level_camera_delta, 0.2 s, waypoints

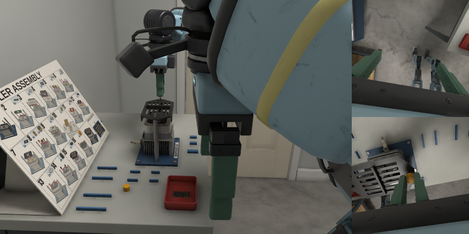R -49 293 897, -1 100 0, 5 0 100, 15. L 43 190 288, 0 100 0, 1 0 100, 110. Base. Camera 471, 0 39 92, 100 0 0

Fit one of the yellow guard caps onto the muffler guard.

R499520501500499500485 B500500500
